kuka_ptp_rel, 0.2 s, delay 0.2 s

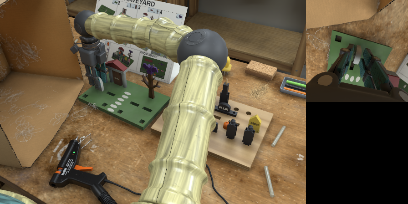R joints 105 13 70 73 -71 -79 -7, 869 60 68, 0 0 -100, 88 -47 0, 26. Torso joints 587. Base. Camera -54 -280 782, 74 11 -66, 11 -99 -4

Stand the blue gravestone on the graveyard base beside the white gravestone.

PTP_REL {A1 1.56, A2 0.02, A3 1.03, A4 -0.61, A5 1.02, A6 -2.04, A7 -0.47}
